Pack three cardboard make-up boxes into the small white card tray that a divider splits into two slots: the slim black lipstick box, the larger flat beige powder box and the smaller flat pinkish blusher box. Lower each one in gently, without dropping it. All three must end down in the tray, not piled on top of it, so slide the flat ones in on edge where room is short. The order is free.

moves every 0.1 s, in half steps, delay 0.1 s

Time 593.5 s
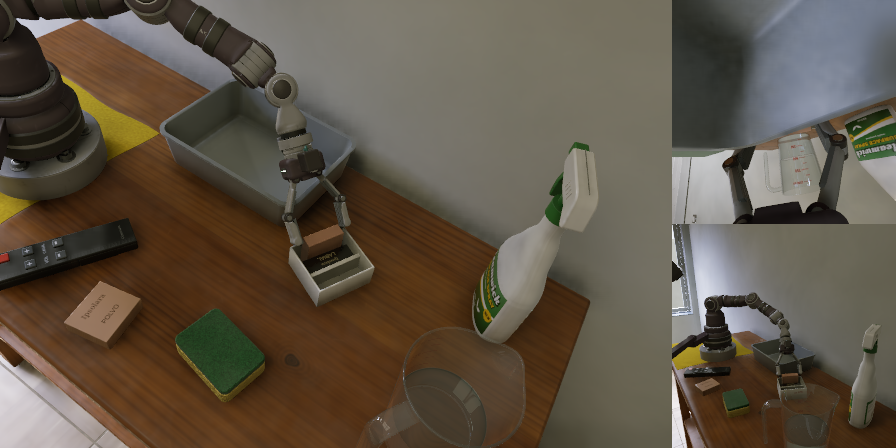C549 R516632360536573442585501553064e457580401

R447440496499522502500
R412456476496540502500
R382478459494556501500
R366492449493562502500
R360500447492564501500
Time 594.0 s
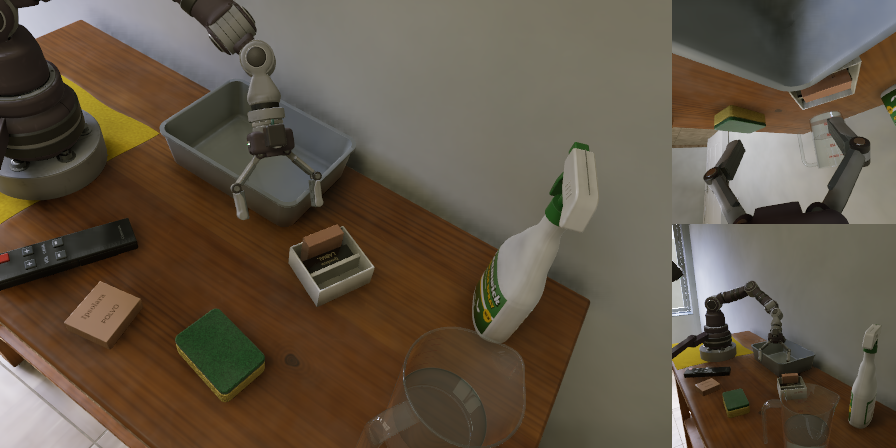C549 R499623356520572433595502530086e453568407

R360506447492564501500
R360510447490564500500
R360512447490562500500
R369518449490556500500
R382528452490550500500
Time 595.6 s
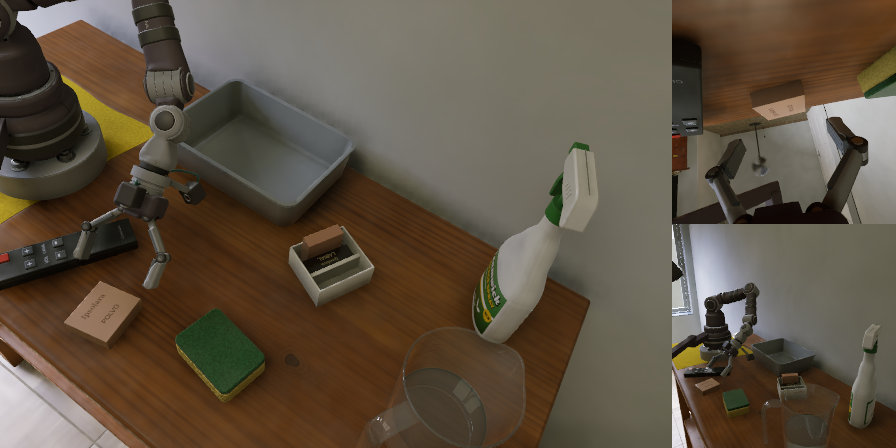C549 R454634336473565429593500464081e455570401

R493548484
R493542487500500500481
R496526492
R499514494
hold
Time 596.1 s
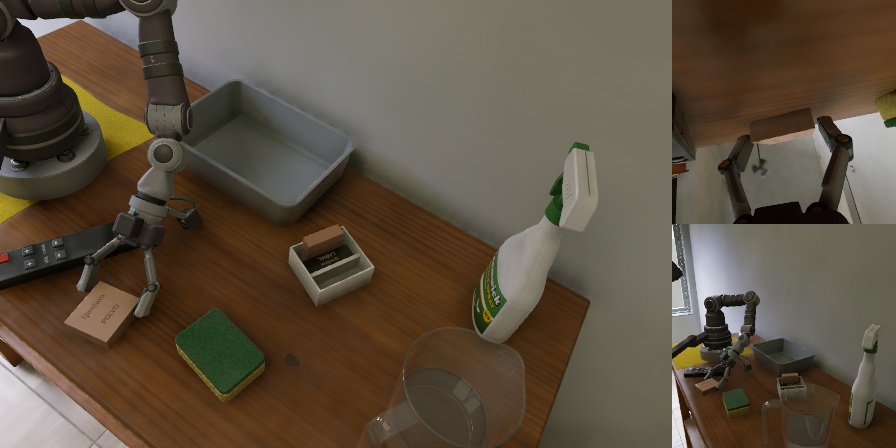C549 R453643332472564429593500464066e458578398

hold
R500502500500500500496
R500500500
R500488503
R502474504
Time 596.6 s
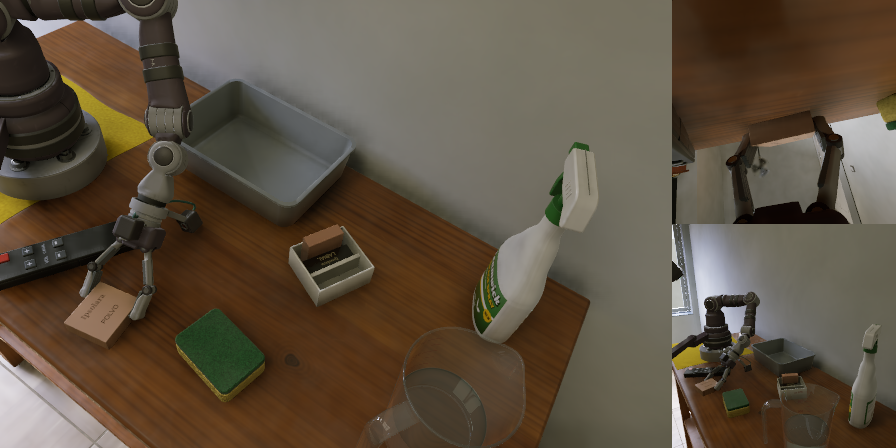C549 R453644332472564429593500464059e458578398

R502462507
R502460507
R501472506
hold
hold
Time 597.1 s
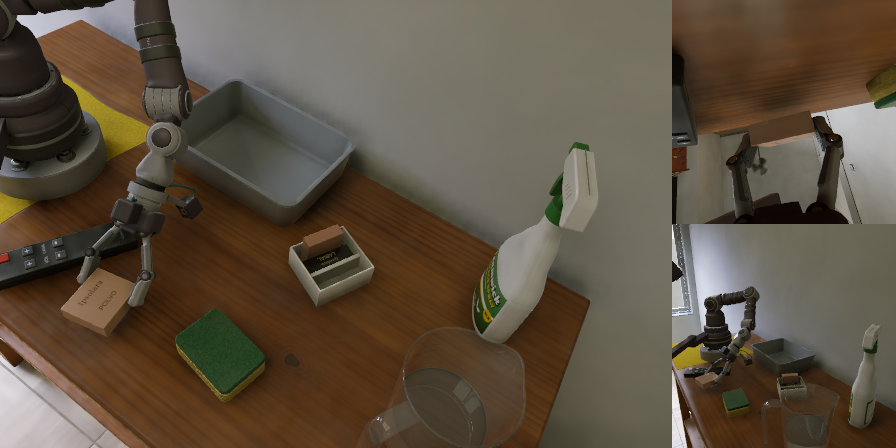C549 R453637334472565429593500464059e456573400

hold
R509496502501506493500
R519492502500512484500
R535484505501524470500
R551476507502536456500
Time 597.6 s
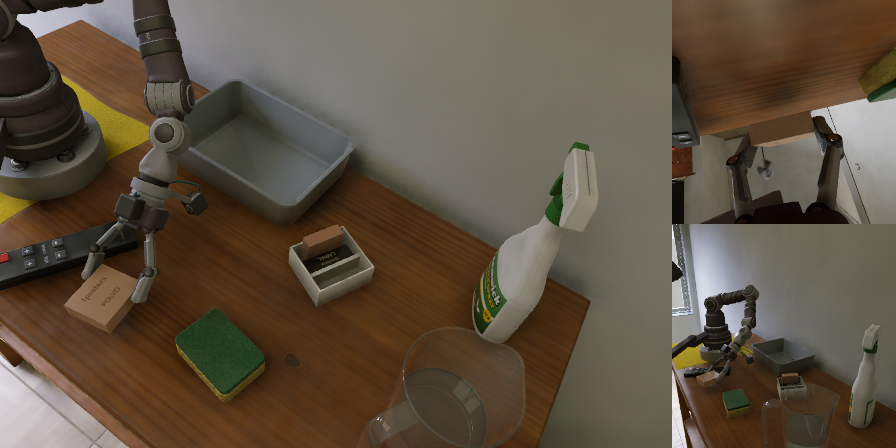C549 R455636334473566430591495460059e456571399

R564470510502544443500
R572468512504550437500
R575466512504552434500
R578466511507552434500
R578464511507554434500
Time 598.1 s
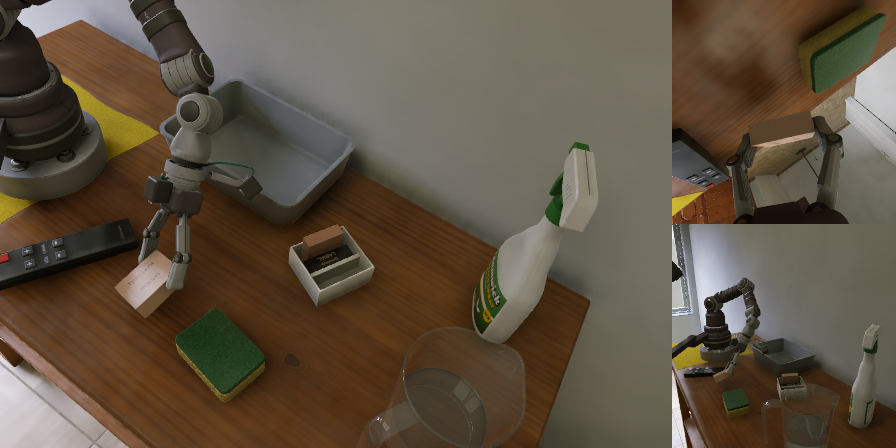C549 R470629337482579441561462431059e454564394

R578466511507554434500
R578466511507554434500
R580468513508552435500
R581468511511552435500
R581470511511554435500
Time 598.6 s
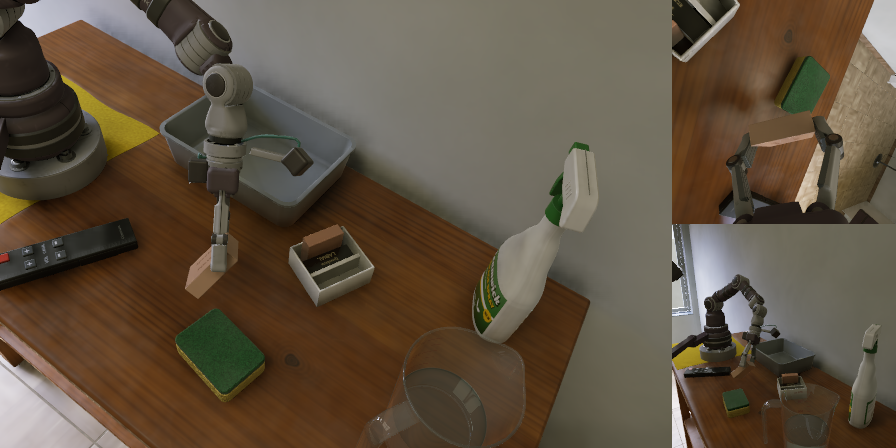C549 R488621340502587450505450414059e451560388

R579472510514554434500
R580476513514554434500
R580478513517552434500
R578482514517552434500
R577488516518552435500
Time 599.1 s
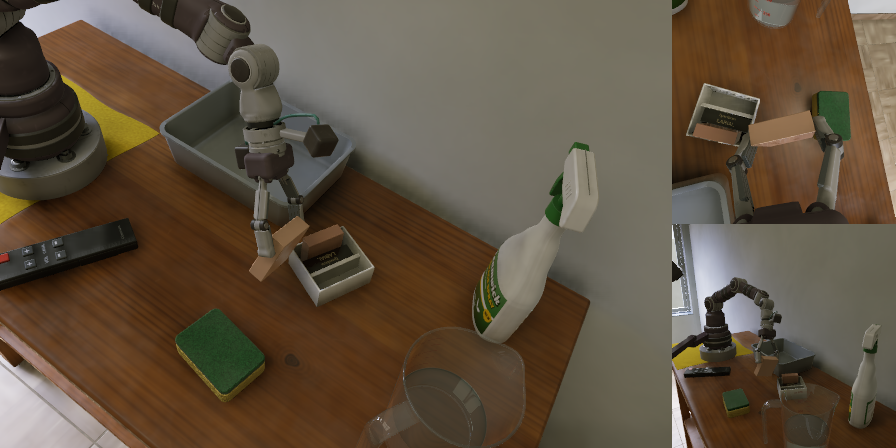C549 R505616342525585455448472419059e452562384

R575496519520550437500
R571510521522548438500
R562522519521542445500
R543534514514530463500
R522538507508514481500
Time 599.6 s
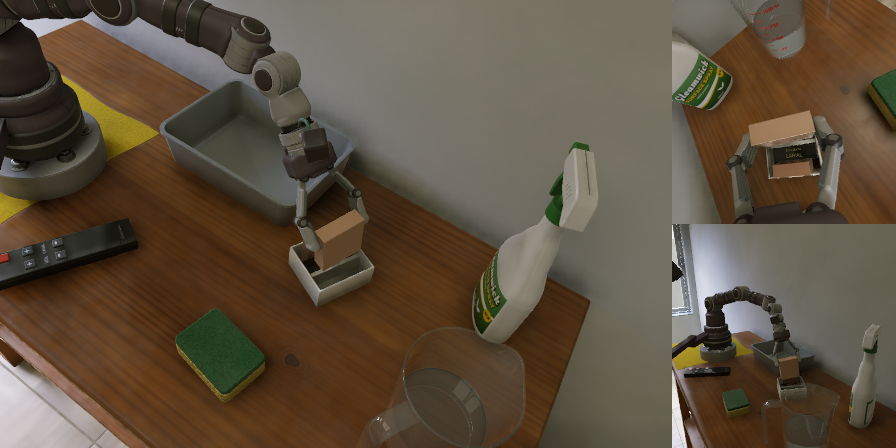C549 R521617347546576454419515444059e455570383

R507528503
R502514501500500497500
hold
hold
hold
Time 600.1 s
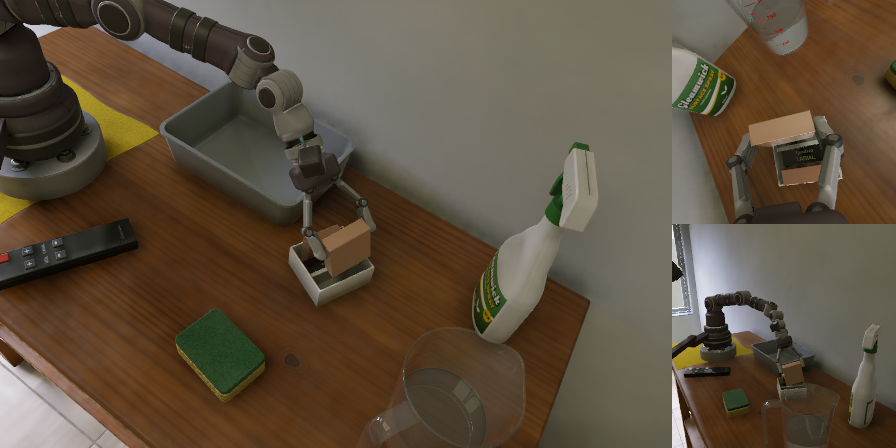C549 R522621347549574454418521447059e456574384

R500508500502502501500
R498516499
R498526499
R500532500
R500538500
R500540500
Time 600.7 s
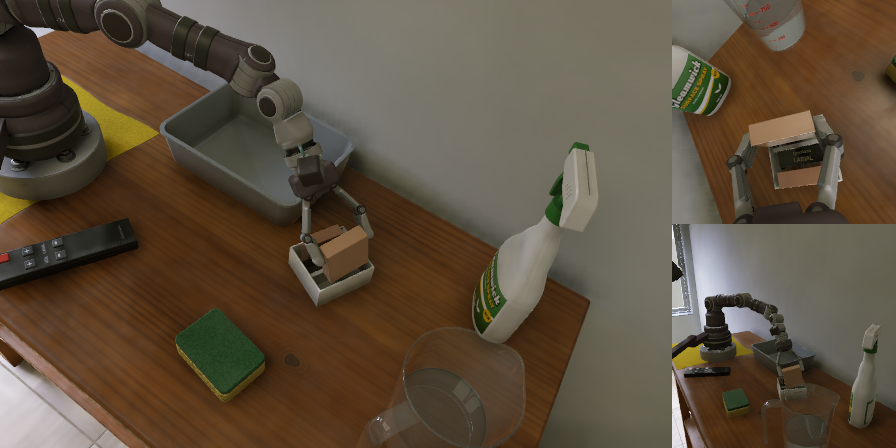C549 R522625347548575454417521448059e457577383

R500534500
R500528500
hold
hold
hold
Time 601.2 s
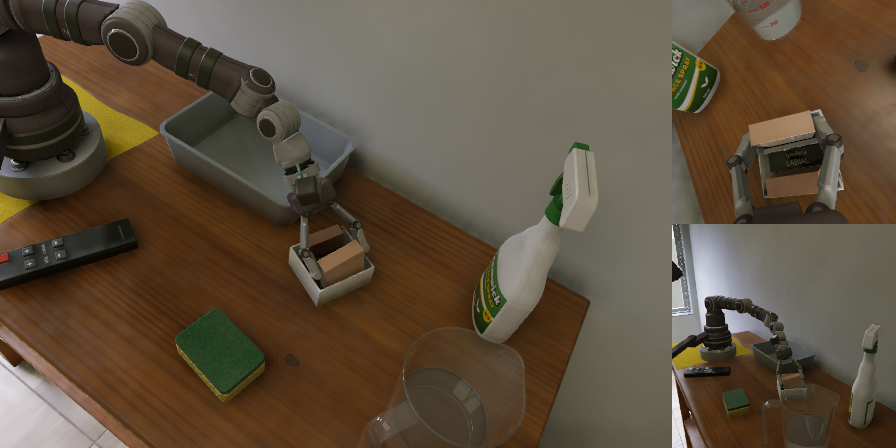C549 R522632347548575454417521448059e457582383

R500502500500500500510
R500502500500500500509
hold
hold
hold
hold
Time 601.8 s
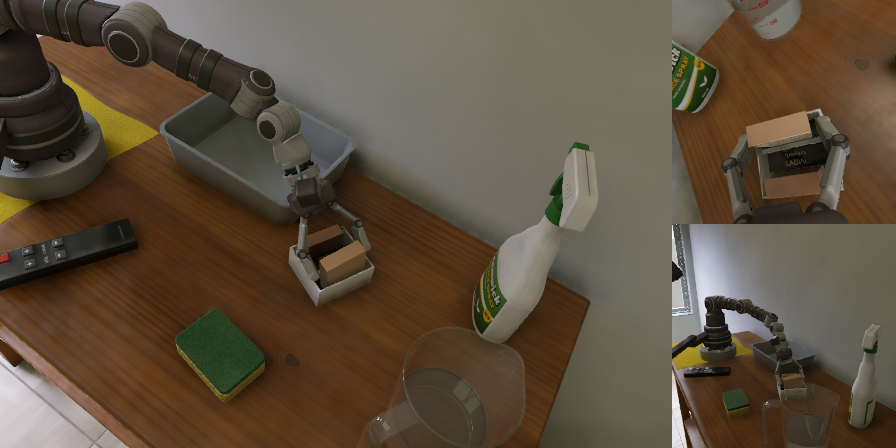C549 R522632347548575454417521448068e457582383

R500498500500500500510
R504498501
R507496503
R503484505
R495470506
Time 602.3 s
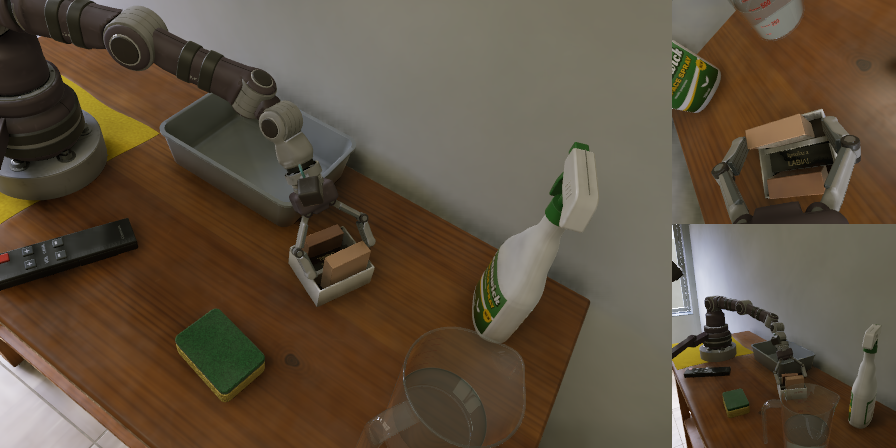C549 R523632347548575454417521448078e457584383

R485448509
R478434511
R474424510
R474424510500500500514
R478436508
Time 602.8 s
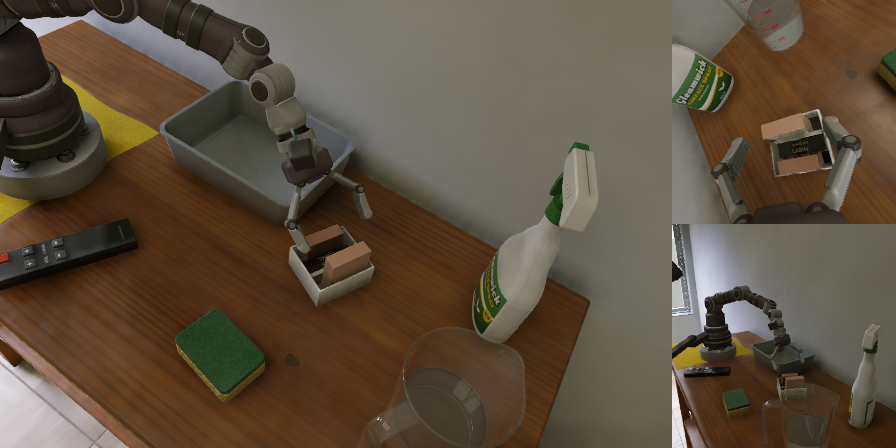C549 R519619349548575454417521448078e455569384

R483450505
R490470502
hold
hold
hold
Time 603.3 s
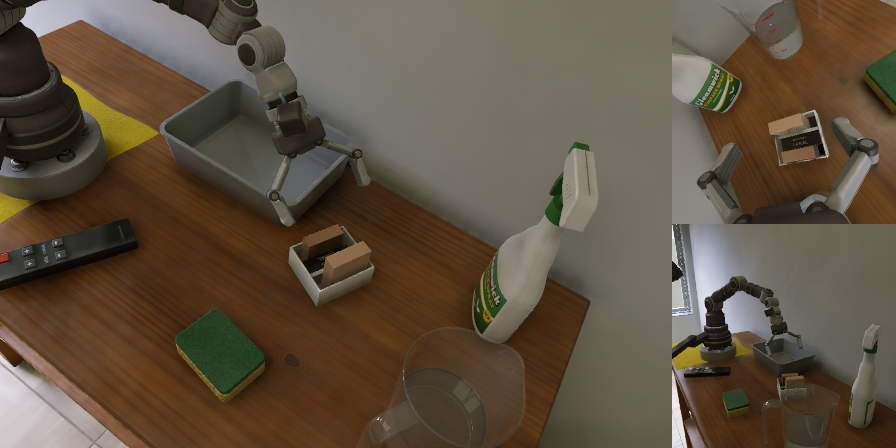C549 R516611350548575454417521448092e451561385

hold
hold
hold
hold
hold
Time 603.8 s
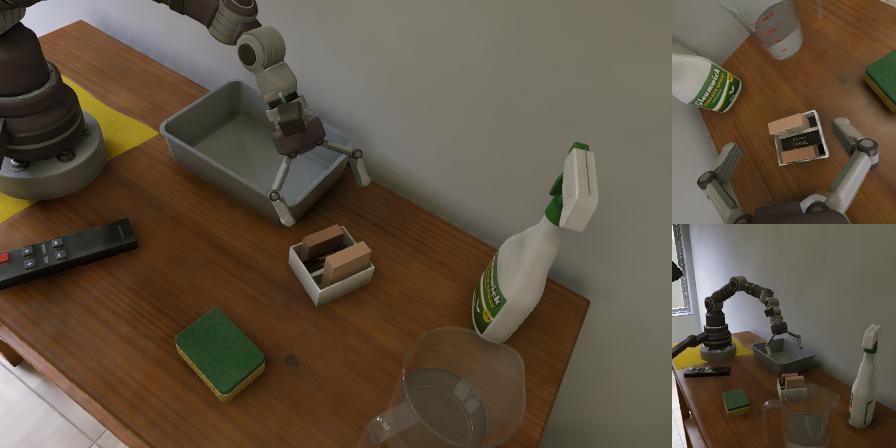C549 R516611350548575454417521448092e451561385

hold
hold
hold
hold
hold
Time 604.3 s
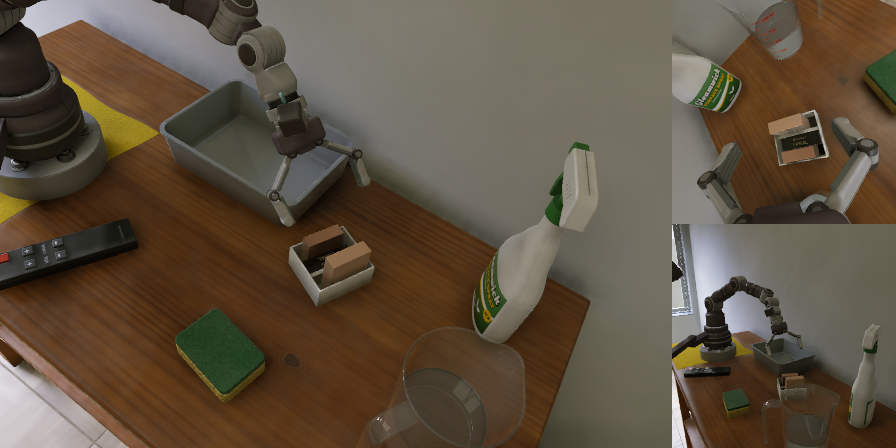C549 R516611350548575454417521448092e451561385

done
